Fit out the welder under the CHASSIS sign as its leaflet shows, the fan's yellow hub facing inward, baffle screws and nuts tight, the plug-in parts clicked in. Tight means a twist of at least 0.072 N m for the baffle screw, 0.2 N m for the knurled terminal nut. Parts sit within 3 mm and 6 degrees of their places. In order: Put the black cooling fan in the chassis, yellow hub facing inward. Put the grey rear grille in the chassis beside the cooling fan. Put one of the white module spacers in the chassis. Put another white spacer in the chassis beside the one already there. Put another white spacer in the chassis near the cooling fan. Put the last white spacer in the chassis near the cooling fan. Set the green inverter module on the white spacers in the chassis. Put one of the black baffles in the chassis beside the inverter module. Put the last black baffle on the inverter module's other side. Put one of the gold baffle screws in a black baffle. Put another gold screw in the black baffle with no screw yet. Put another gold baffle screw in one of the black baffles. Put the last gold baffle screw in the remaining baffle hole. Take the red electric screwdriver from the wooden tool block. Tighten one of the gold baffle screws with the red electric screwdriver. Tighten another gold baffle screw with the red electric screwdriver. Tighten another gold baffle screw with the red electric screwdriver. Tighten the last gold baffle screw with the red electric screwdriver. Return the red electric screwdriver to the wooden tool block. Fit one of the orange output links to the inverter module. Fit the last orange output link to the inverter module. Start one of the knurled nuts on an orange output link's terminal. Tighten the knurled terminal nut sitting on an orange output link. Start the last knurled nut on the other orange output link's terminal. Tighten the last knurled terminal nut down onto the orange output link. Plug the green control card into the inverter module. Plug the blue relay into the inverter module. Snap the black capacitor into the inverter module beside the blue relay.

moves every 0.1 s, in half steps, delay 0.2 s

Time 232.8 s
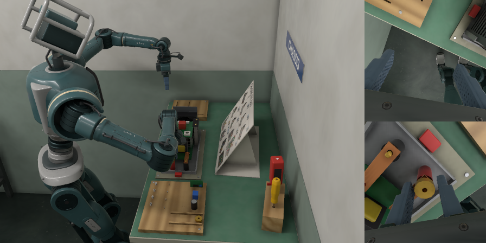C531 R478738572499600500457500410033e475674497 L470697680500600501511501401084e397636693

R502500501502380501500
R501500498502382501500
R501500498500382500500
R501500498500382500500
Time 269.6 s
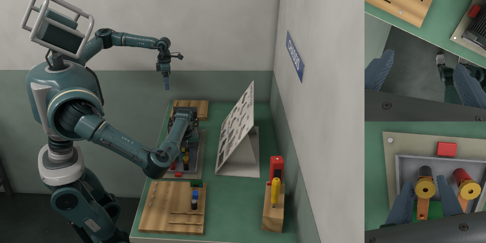C531 R493738570499600500403500474033e471684499 L470697680500600501511501401084e397635693

R498500499500384500500
R500500500500384500500
R501500498500382500500
R501498498502382501500
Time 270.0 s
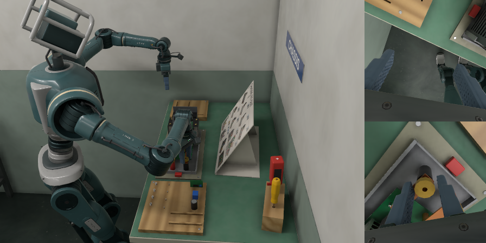C531 R492738570500600500454500411033e473680498 L470697680500600501511501401084e397635693

R501498498502382501500
R500500500500380500500
R500500500500380500500
R502500501502382501500
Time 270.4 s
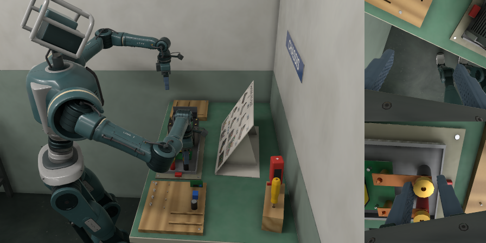C531 R493737570500600500539500408033e475675498 L470697680500600501511501401084e397635693

R502500499502382501500
R502500499500382500500
R502500501500384500500
R502500501502382501500
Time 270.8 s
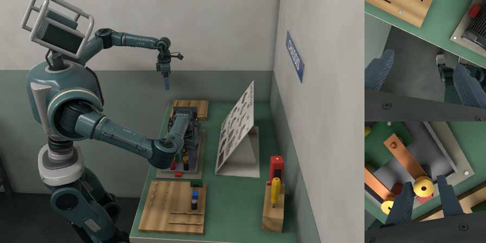C531 R493737570499600501596501472033e476672498 L470697680500600501511501401084e397635693

R502500501502382501500e508478500
R502500501500382500500
R501500502500382500500
R499500502500382500500
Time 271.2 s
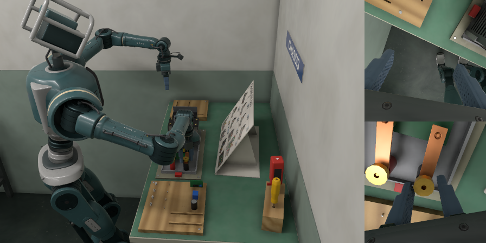C531 R493738570499600501583500556033e478668498 L470697680500600501511501401084e397636693

R499500502502384501500
R499498502502384501500
R500500500500382500500
R499500502500382500500
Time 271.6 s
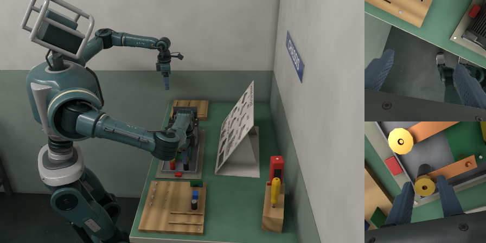C531 R493737570499600501510499600033e479665499 L470697680500600501511501401084e397636693

R499500502500382500500
R499500502500384500500
R498500501500390500467
R498500501500430500500
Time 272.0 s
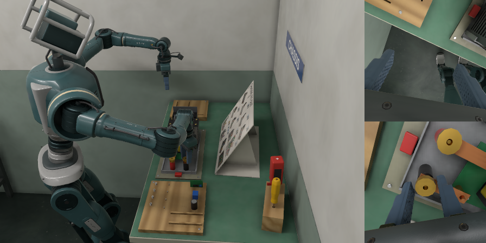C531 R493737571499600500430499571033e479663500 L470697680500600501511501401084e397636693

R499500502500474500500
hold
R502500499500508500500
R502500499500550500500
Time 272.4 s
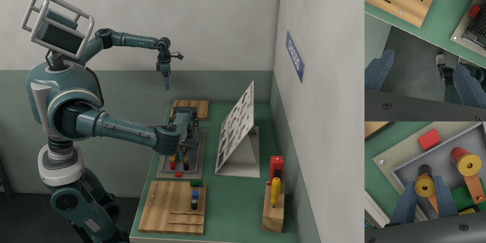C531 R493738571499600500407499536025e480662500 L470697680500600501511501401084e397636693

R502500499500594500500
R502500499500614500500
R502500499500616500500
R502500499500616500500
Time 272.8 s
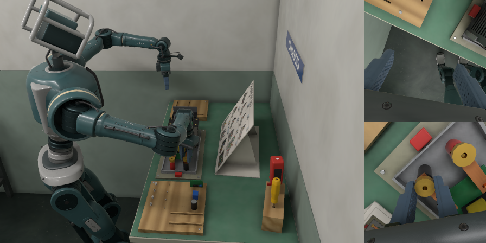C531 R493738571499600500433499574025e479664500 L470697680500600501511501401084e397636693

R502500499500618500500
R501500498500618500500e497506497
R501500498498618499500
R499500498498618499500
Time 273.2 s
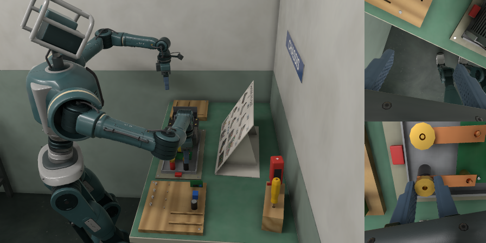C531 R493738570499600501514500599025e478666499 L470697680500600501511501401084e397635693

R499500498500618500500
R500500500500618500500
R500500500500618500500
R500500500500618500500
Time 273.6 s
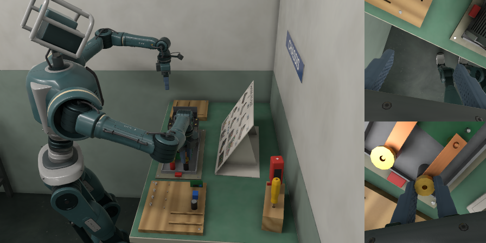C531 R493738570499600501585500552024e477669498 L470697680500600501511501401084e397635693

R500500500500618500500
R502500501499618502500
R502500501499618502500
R502500501500618500500
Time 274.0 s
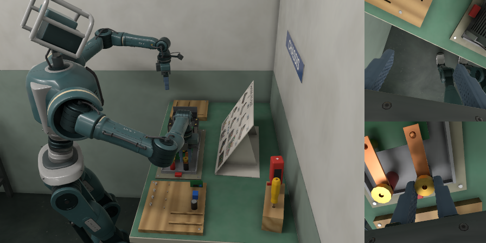C531 R492738570500600501595500468024e476673497 L470697680500600501511501401084e397635693

R502500501498616499500
R504502501498618499500
R504502501500618500500e496512501
R504502499500618500500
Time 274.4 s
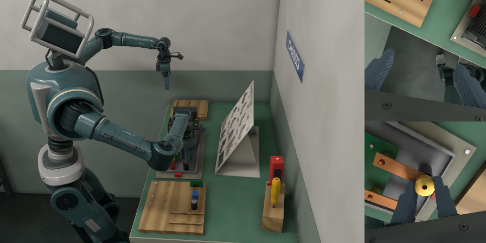C531 R492738570500600500536500407024e474677498 L470697680500600501511501401084e397635693

R504502499498620499500
R505502497498620499500
R505502497498618499500
R505502497498618501500
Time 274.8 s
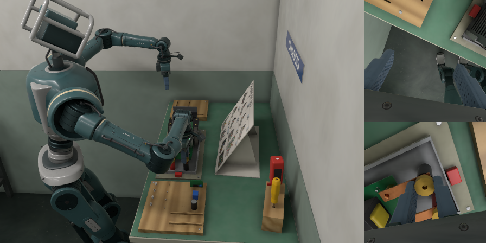C531 R492738571500600500450500413024e473680499 L470697680500600501511501401084e397636693

R506502495498610501500
R504502495498570501500
R502502494498526501500
hold
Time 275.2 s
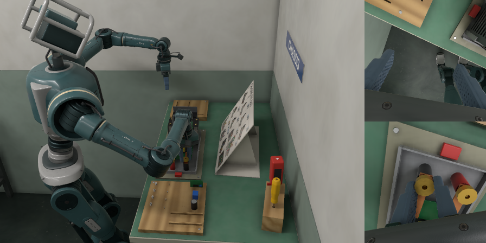C531 R493738571500600501403500475024e471684500 L470697680500600501511501401084e397635693

hold
R502502494498500501510
R502502494498500501509
hold
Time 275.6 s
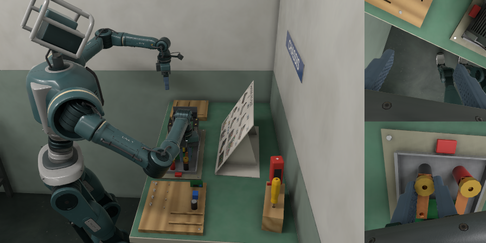C531 R493738571500600501402500481024e471685500 L470697680500600501511501401084e397635693

R500500500500498500500
R499500502500490500500
R498498499500450500500
R498498499500408500500
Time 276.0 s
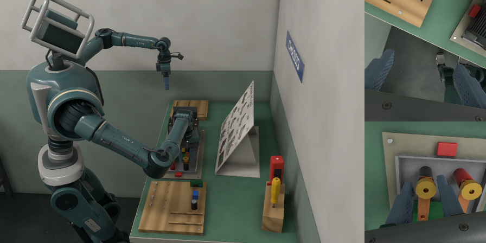C531 R493738571499600500402499480033e471684499 L470697680500600501511501401084e397635693

R498500499500386500500
R498500499502384501500
R501500498502382501500
R501500498500384500500
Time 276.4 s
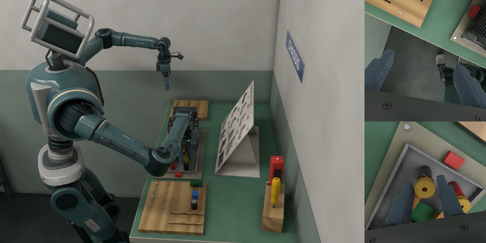C531 R492738571500600500437500423033e473680498 L470697680500600501511501401084e397635693

R501500498500382500500
R500498500502382501500
R501498498502384501500
R501500498500382500500
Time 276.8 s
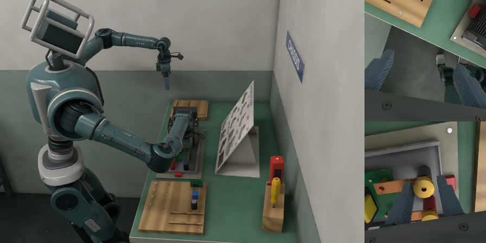C531 R493738570500600500519500402033e475676498 L470697680500600501511501401084e397635693

R502500499501382498500
R502500501502382501500
R502500501502382501500
R502500501500382500500
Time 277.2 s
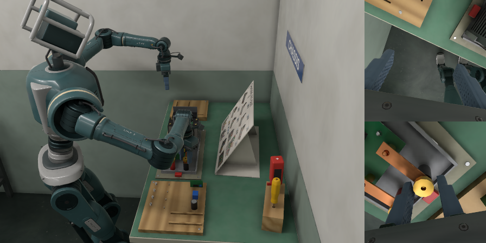C531 R493738570500600500588500452033e476672497 L470697680500600501511501401084e397635693

R502500501500380500500
R502500501500382500500
R502500501502382501500
R499500502502382501500
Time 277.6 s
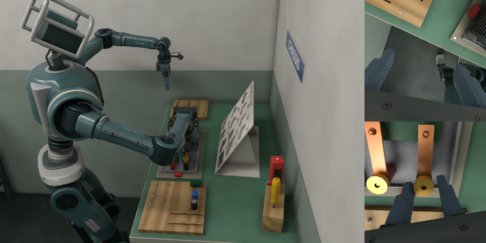C531 R493738570499600500593501537033e477669498 L470697680500600501511501401084e397635693

R501500502500382500500
R501500502500384500500
R499500502500384500500
R499498502501382498500e506480502
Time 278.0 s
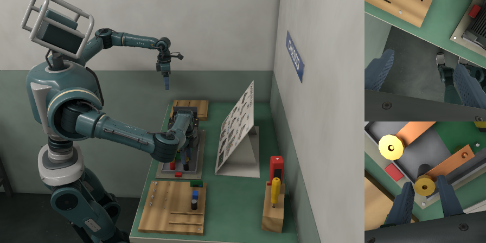C531 R493738570499600500531500595033e478667499 L470697680500600501511501401084e397635693

R498500501500384500500
R499500502500382500500
R499500502500382500500
R498500501500390500467
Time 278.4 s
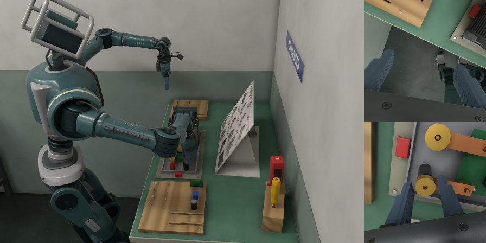C531 R493738571499600500447500585033e479663500 L470697680500600501511501401084e397636693

R498500499500432500500
R500500500500474500500
hold
R501500498500508500500
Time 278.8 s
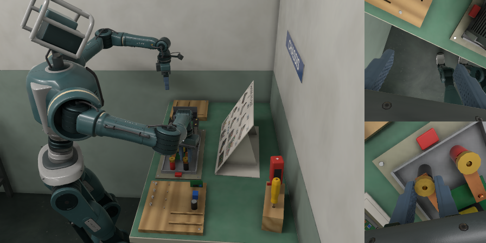C531 R493738571499600500407499536025e480662500 L470697680500600501511501401084e397636693

R502500499500550500500
R502500499500594500500
R502500499500614500500
R503500497500616500500
